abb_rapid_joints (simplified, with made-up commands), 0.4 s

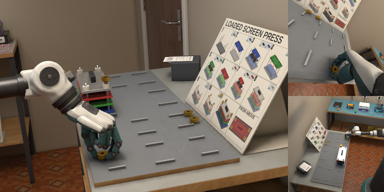R joints 9 41 76 18 -58 38, 459 -579 887, 0 0 -100, 77 -64 0, 20, tips 15 28 124, 24 62 125, 6 64 125, -10 41 58, -21 39 53. Torso joints 442. Base. Camera 69 -1405 1327, 50 80 -32, 83 -55 -7
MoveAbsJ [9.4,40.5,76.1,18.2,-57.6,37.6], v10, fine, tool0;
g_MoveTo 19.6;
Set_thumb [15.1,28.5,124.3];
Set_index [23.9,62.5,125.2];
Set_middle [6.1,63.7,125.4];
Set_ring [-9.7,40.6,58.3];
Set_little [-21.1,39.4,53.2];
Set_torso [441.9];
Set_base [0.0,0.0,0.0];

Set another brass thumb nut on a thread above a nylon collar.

MoveAbsJ [8.2,45.0,83.0,21.6,-63.2,39.9], v150, fine, tool0;
g_MoveTo 4.4;
Set_thumb [16.1,40.9,121.1];
Set_index [22.9,56.4,123.3];
Set_middle [5.9,57.8,123.2];
Set_ring [-9.7,41.4,56.7];
Set_little [-20.8,40.2,52.3];
Set_base [0.0,-0.1,0.0];
